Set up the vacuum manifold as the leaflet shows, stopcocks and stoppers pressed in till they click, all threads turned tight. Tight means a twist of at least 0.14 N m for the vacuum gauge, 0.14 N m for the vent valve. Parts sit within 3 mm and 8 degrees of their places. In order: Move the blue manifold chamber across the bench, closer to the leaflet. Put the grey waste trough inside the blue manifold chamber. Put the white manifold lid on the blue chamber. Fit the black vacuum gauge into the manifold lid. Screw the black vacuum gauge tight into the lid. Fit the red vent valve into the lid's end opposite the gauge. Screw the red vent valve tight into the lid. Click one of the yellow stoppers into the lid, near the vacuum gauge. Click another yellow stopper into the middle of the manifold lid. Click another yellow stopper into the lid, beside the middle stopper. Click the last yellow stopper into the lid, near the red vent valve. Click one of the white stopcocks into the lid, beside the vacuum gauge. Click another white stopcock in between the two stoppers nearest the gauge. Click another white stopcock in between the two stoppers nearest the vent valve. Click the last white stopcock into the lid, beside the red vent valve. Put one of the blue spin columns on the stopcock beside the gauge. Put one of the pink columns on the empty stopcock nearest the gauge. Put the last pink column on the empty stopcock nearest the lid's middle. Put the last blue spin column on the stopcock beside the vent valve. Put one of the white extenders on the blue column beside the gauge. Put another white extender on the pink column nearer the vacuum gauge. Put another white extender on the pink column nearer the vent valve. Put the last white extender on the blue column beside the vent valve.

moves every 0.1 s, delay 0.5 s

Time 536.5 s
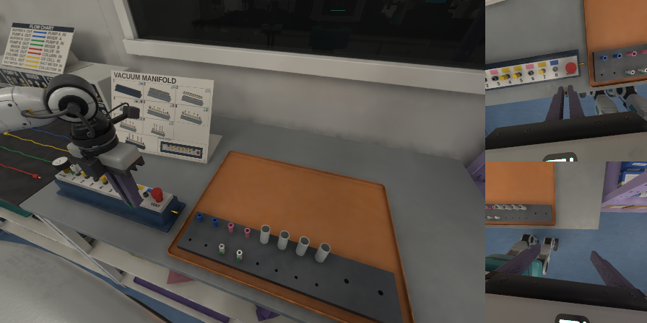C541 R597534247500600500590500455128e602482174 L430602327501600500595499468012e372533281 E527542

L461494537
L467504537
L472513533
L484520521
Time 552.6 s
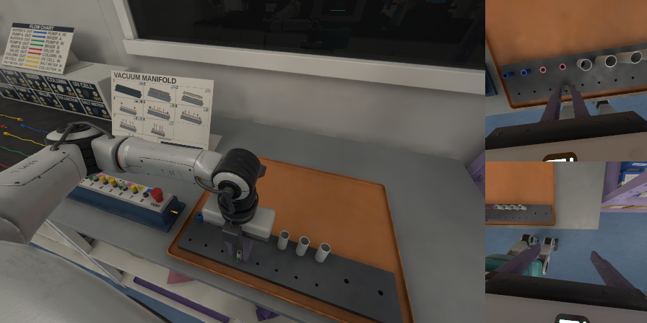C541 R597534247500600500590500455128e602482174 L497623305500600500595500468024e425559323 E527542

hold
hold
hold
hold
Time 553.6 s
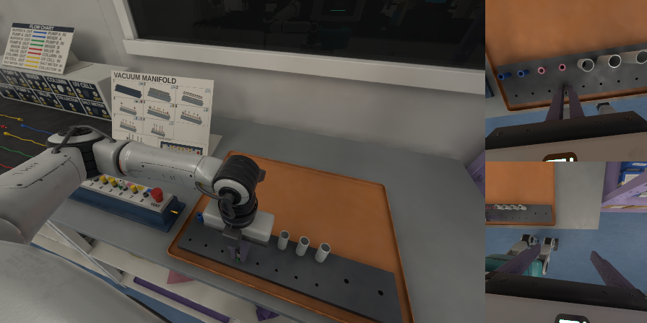C541 R597534247500600500590500455128e602482174 L497625305500600500595500468012e424560323 E527542

L456478524
L456480525
L456480525500499501500
L456480525
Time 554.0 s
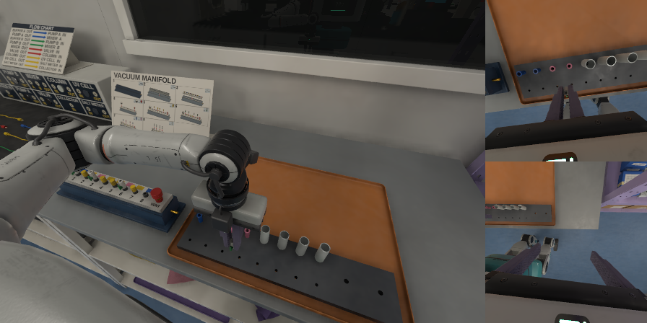C541 R597534247500600500590500455128e602482174 L492613308500600500595500468012e418554323 E527542

L456481525
L455481525
L455481525
L456482525
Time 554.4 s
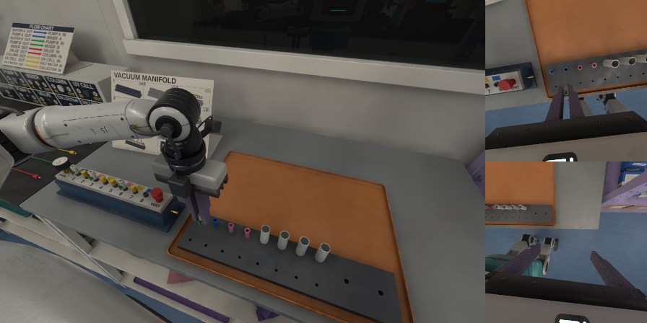C541 R597534247500600500590500455128e602482174 L473603318501600500595499467012e399546314 E527542

L455488525
L457499524
L472519516
L488537507
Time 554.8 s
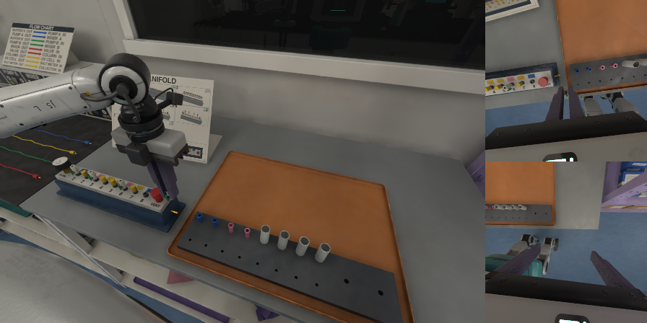C541 R597534247500600500590500455128e602482174 L454594329500600500595500468012e385540302 E527542

L497537502
L500526500
L500512500
L500504500
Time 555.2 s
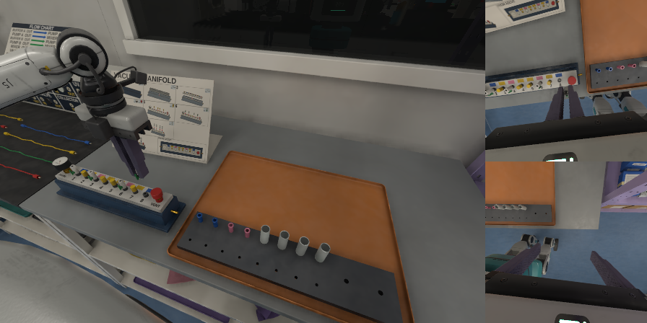C541 R597534247500600500590500455128e602482174 L434589339501600499595499468012e378536292 E527542

hold
hold
L500503500
L500506500
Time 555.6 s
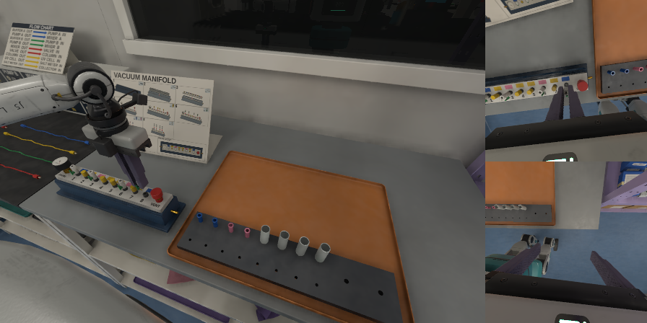C541 R597534247500600500590500455128e602482174 L431603341500600500595500468012e376536290 E527542

L500508500
L501508500
hold
hold
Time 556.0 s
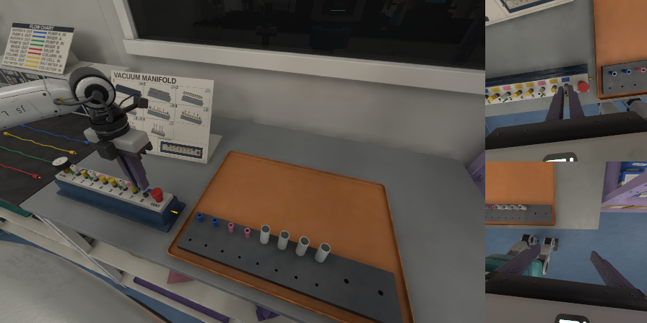C541 R597534247500600500590500455128e602482174 L431604341500600500595500468012e376536290 E527542

L500500500
hold
L500501500
L500504500
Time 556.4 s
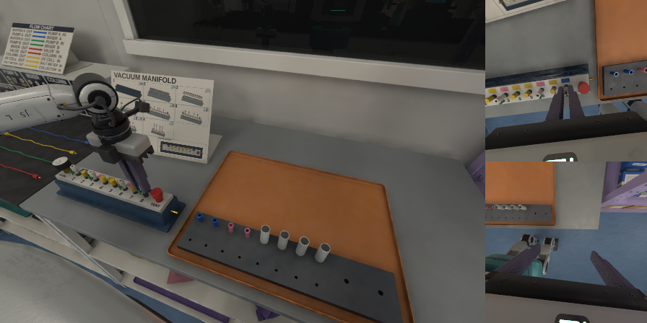C541 R597534247500600500590500455128e602482174 L431607341500600500595500468012e376537290 E527542

L500507500
L500509500
L500510500
L500511500
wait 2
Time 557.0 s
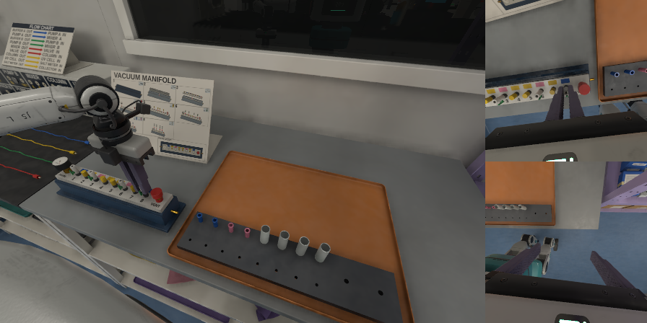C541 R597534247500600500590500455128e602482174 L431608341500600500595500468012e376537290 E527542

L499505500
L499501500500500500510
L500500500500500500508
hold
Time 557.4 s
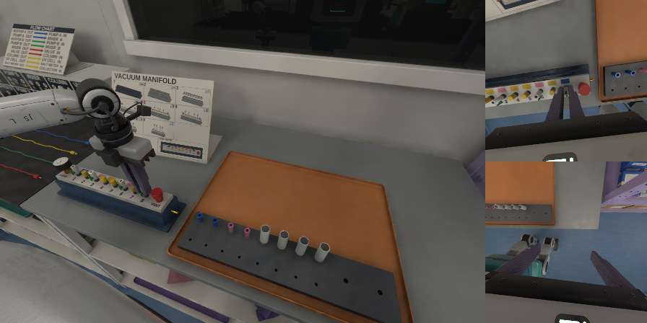C541 R597535248500600500590500455128e602482174 L431609341500600500595500468012e376537291 E527542

hold
hold
hold
hold
hold
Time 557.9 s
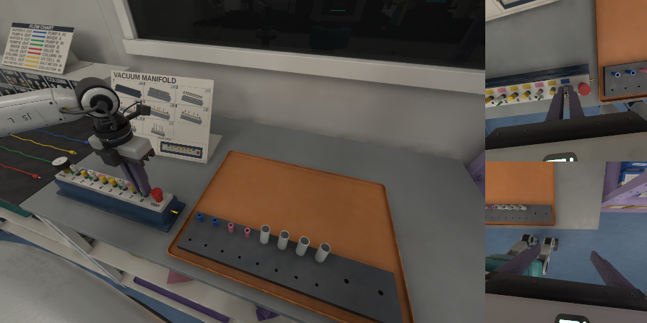C541 R597534247500600500590500455128e602482174 L431609341500600500595500468012e376537290 E527542

L500490500
L502479500
L511472497
L524472493500500500506
L537482489
L546493487e520508529
L549501486e524507531
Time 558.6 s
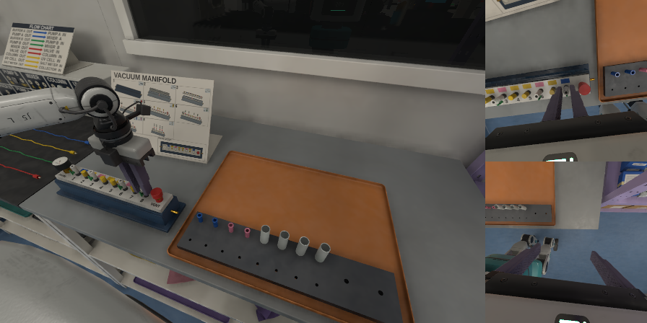C541 R597534247500600500590500455128e602482174 L431607341500600500595500468020e376537290 E527542

L549505486
L548512486
L543520487
L527532492
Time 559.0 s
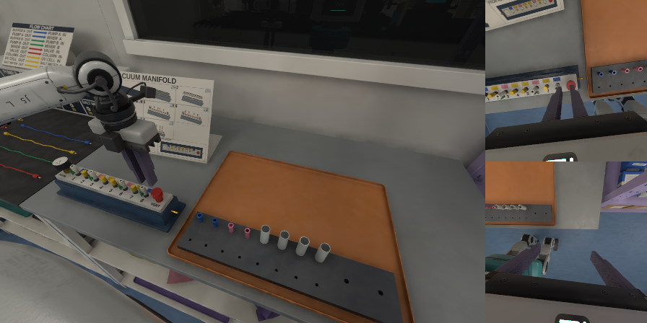C541 R597534247500600500590500455128e602482174 L441596338500600501595500468020e380538295 E527542

L511539497
L502535499500501499500
L500524500
L500513500
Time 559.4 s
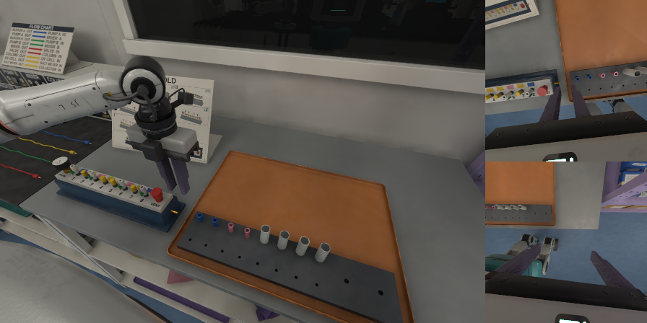C541 R597534247500600500590500455128e602482174 L462598332499600500595501469026e392542309 E527542

L499506500
hold
L500500500
hold
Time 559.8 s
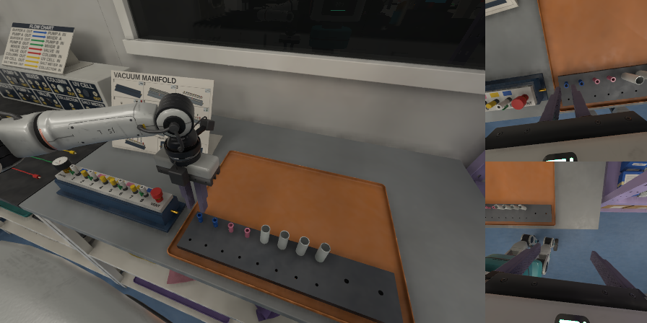C541 R597534247500600500590500455128e602482174 L469613330499600500595501468026e397548312 E527542

hold
L500509500
L500517499
L500519499
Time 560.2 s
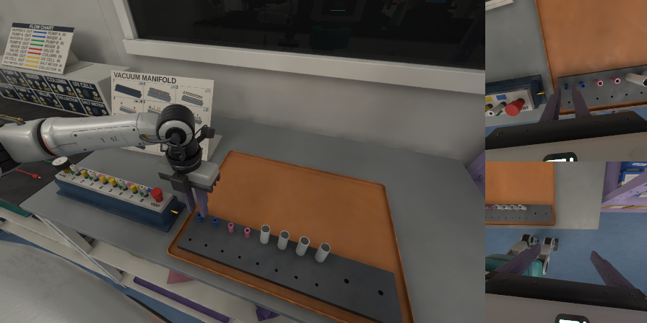C541 R597534247500600500590500455128e602482174 L469617330500600500595500468026e397549312 E527542

L500515500
L500509500
hold
hold
L499500500500500500474
